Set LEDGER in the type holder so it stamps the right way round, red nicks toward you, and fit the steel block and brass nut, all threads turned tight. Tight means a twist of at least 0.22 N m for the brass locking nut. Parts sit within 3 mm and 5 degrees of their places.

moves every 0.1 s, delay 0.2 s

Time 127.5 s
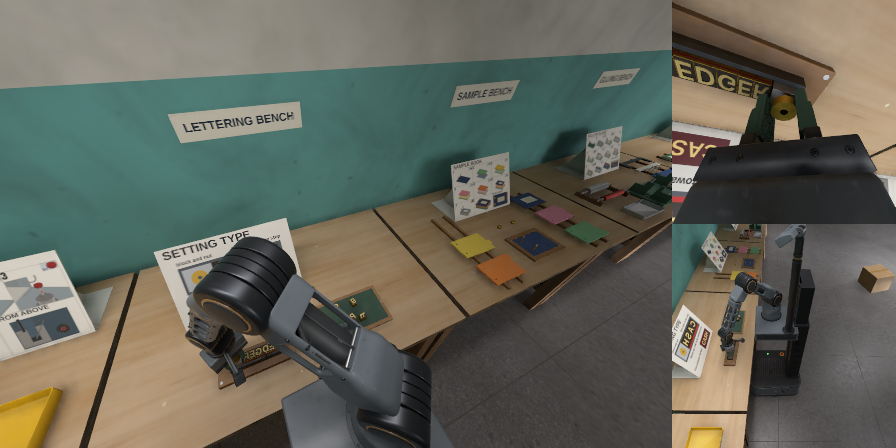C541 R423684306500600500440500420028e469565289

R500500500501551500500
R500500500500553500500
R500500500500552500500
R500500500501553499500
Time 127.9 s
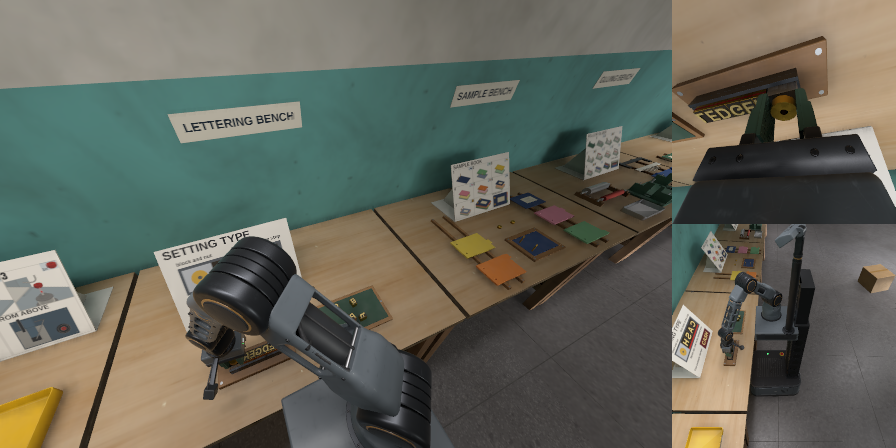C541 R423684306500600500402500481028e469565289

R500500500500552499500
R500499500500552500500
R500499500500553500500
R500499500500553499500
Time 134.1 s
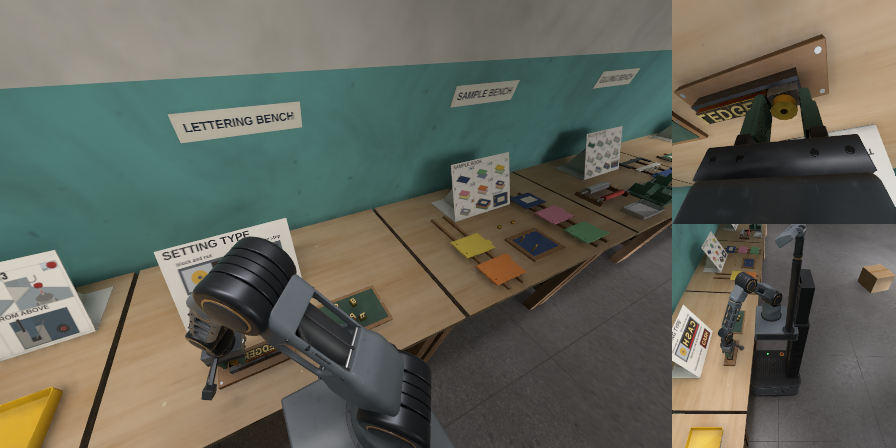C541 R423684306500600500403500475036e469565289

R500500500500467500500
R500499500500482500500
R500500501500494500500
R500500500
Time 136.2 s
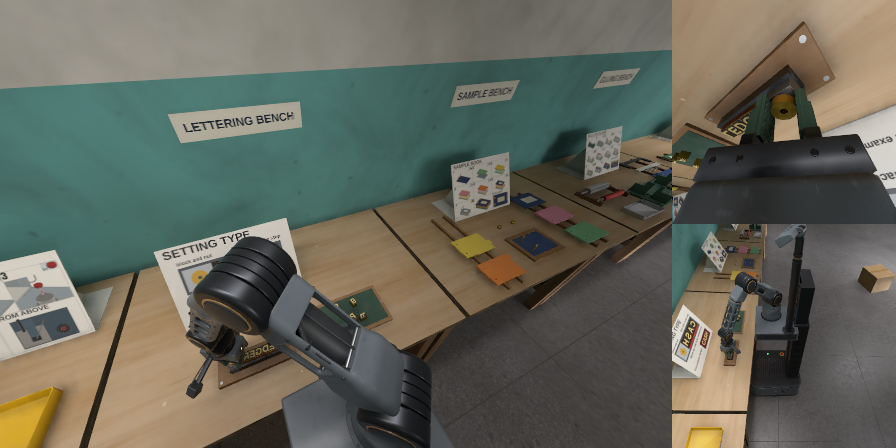C541 R423684306500600500402500521028e469565289

R500499500500553500500
R500499500500552499500
R500499500500552499500
R500499500500553500500
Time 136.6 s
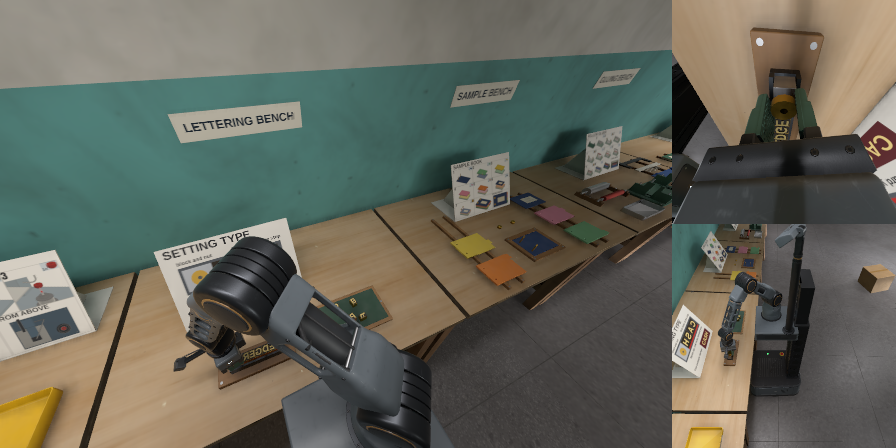C541 R423684306500600500449500586028e469565289

R500499500500553500500
R500499500500553500500
R500499500500552500500
R500499500500553499500
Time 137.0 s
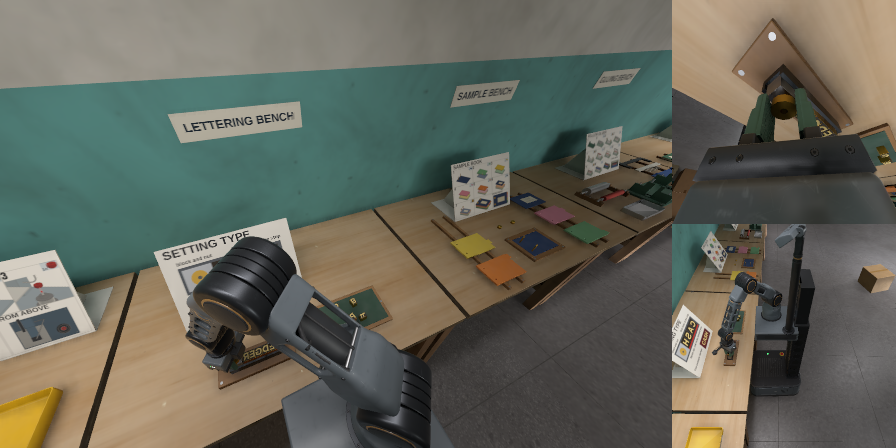C541 R423684306500600500527500596028e469565289

R500499500500553499500
R500499500501553500500
R500499500501553500500
R500499500500553499500
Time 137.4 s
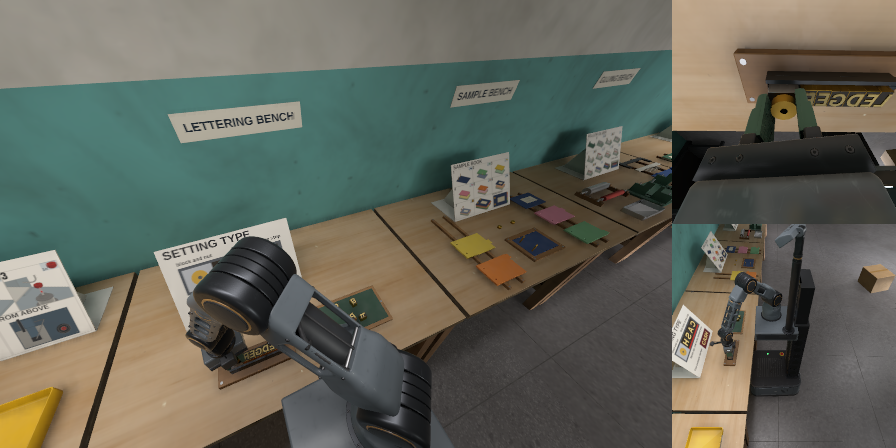C541 R423684306500600499588500547028e469565289

R500499500500552499500
R500499500500553499500
R500499500500554499500
R500499500500553499500
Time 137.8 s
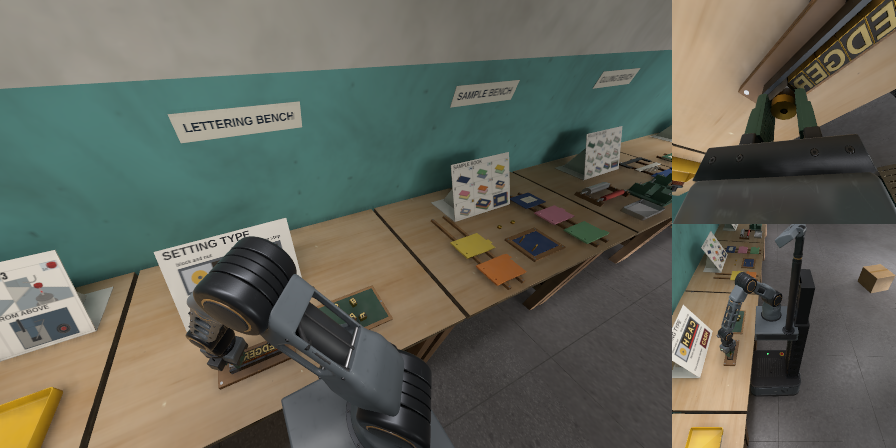C541 R423684306500600500595500469028e469565289

R500499500500552499500
R500499500500551499500
R500499500500543499500
R500499500500534499500
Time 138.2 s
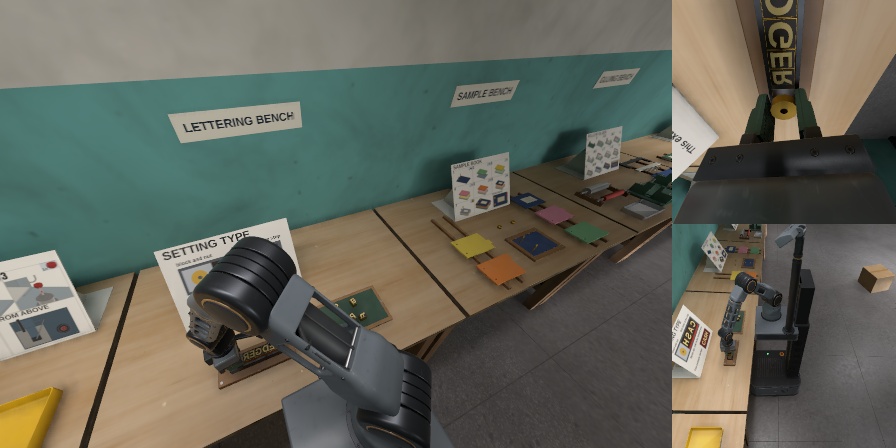C541 R423684306500600500542500409028e469565289

R500499500500519500500
R500499500500506500500
hold
hold
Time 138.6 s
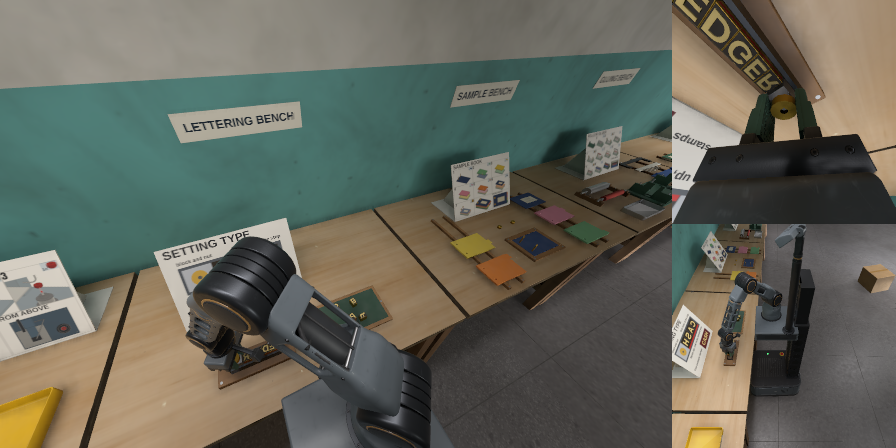C541 R423684306500600500493500400028e469565289

R500499500500500500510
R500499500500500500508
hold
hold
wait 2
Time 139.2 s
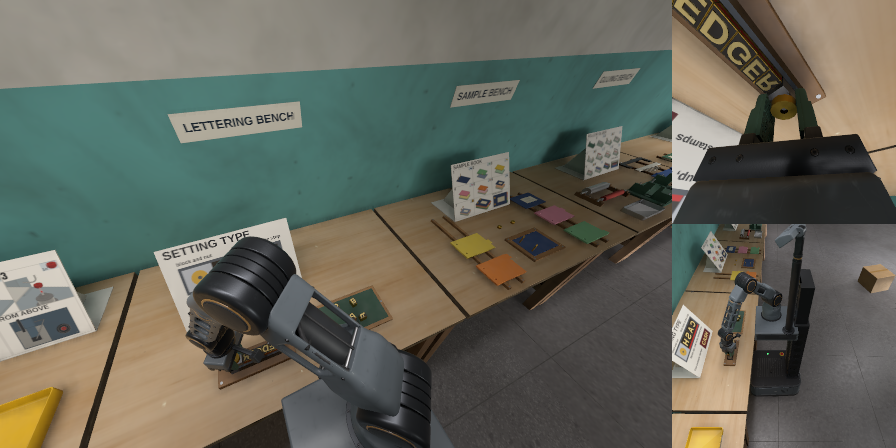C541 R422684306500600500493500400034e469565289

R501500500500493500500
R501500500500481500500
R500500500500468500500
R500500500500457500500
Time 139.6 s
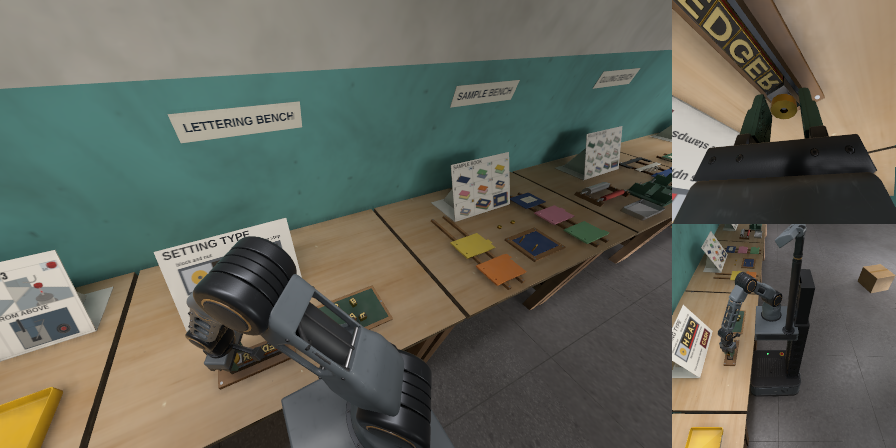C541 R423684306500600500501500400036e469565289

R500500500500452500500
R500500500500451500500
R500500500499450500500
R500500500499451500500
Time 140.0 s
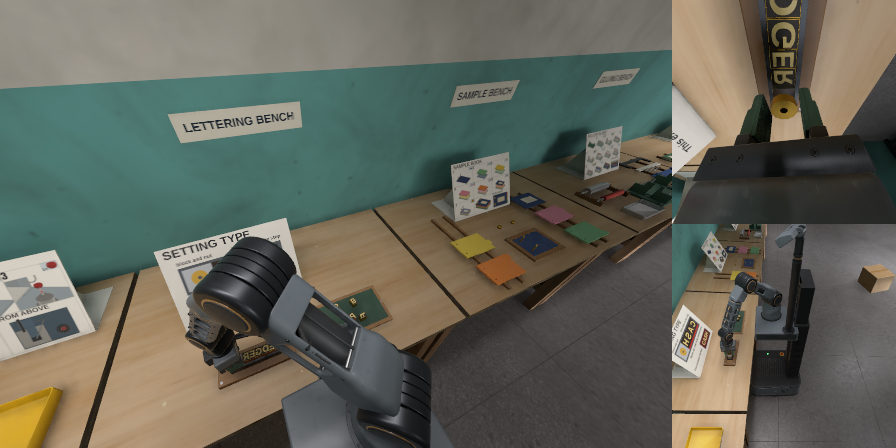C541 R423684306500600500554500416036e469565289

R500500500500451500500
R500500500500450500500
R500500500500450500500
R500499500499450500500
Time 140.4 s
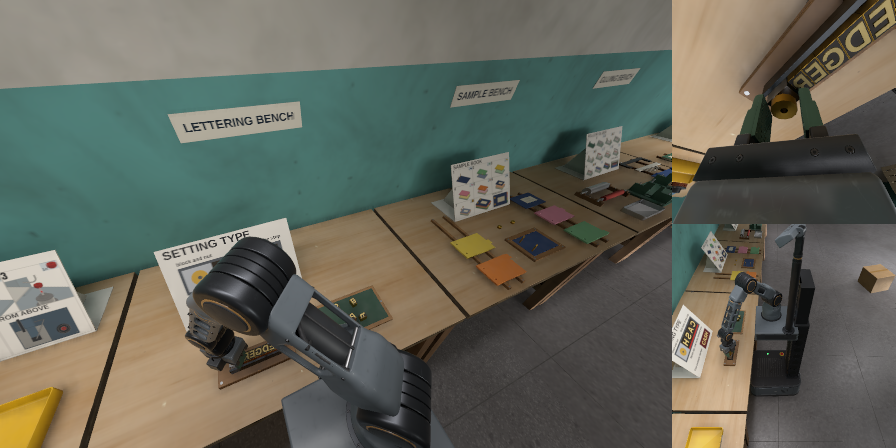C541 R423684306500600500599500486036e469565289

R500499500499451500500
R500500501500450501500
R500500500500451501500
R500500500500450500500
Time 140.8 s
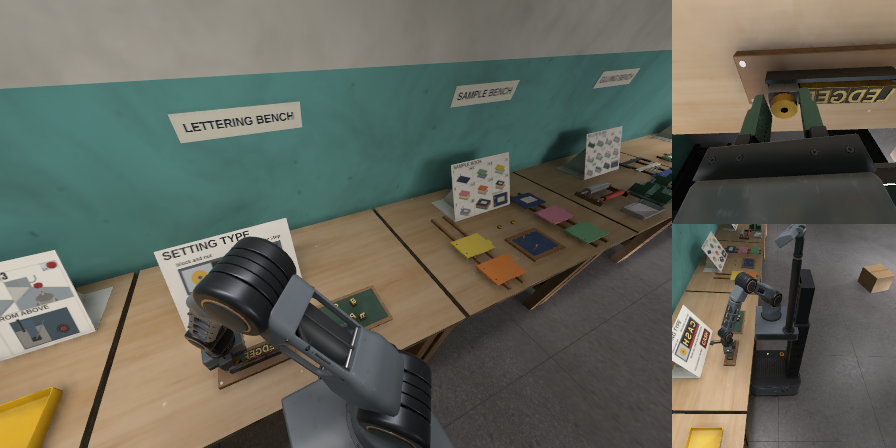C541 R422684306500600500586500551036e469565289

R501500500500454500500
R501500500500464500500
R500500500500476500500
R500500500500489500500
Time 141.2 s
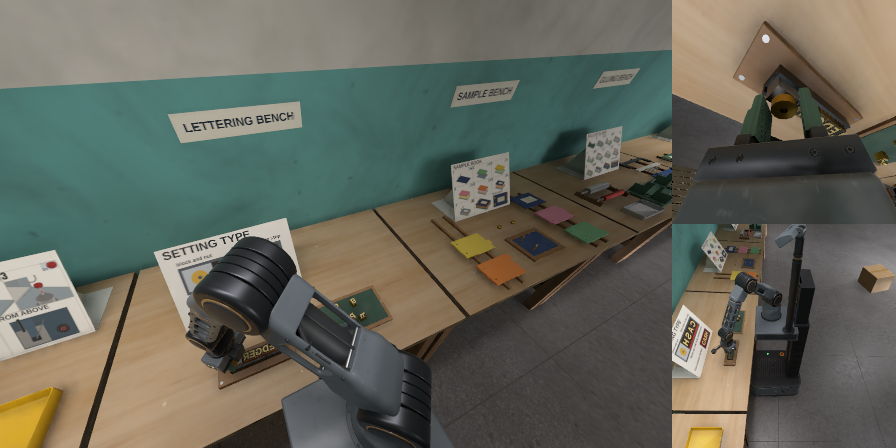C541 R423684306500600500523500597036e469565289

hold
hold
R500500500500501499479
hold
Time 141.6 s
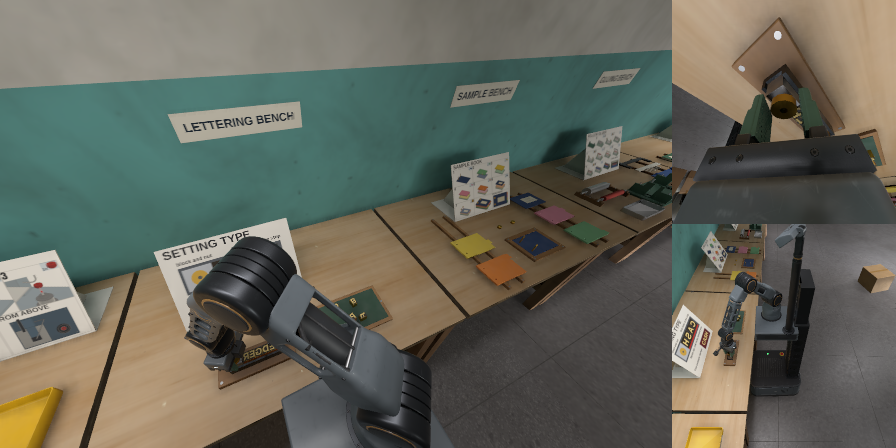C541 R423684306500600500507500600036e469565289

R500500500500500500500
hold
hold
hold
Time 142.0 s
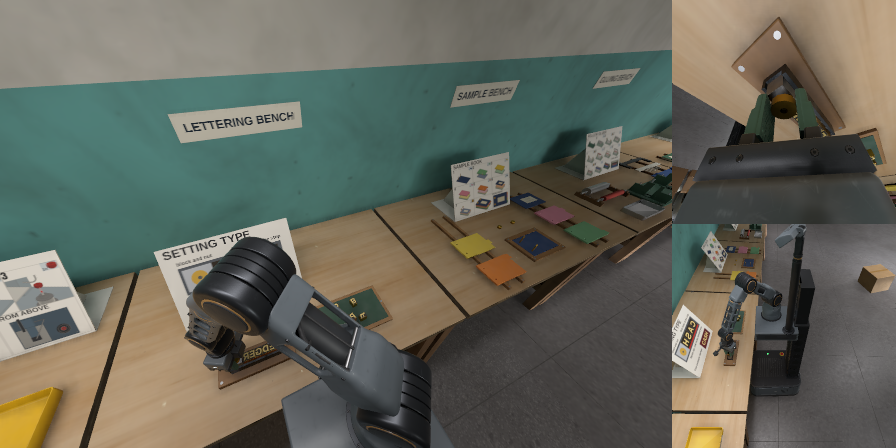C541 R423684306500600500508500600029e469565289

R500499500500506500500
R500499500500518500500
R500499500500530500500
R500499500500541500500
R500499500500546500500
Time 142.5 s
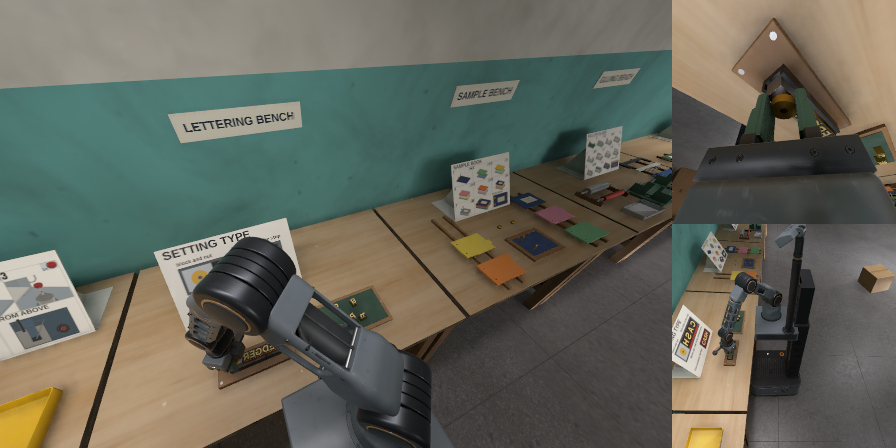C541 R423684306500600500520500598028e469565289

R500499500501547500500
R500499500501547500500
R500499500501547500500
R500499500500547500500
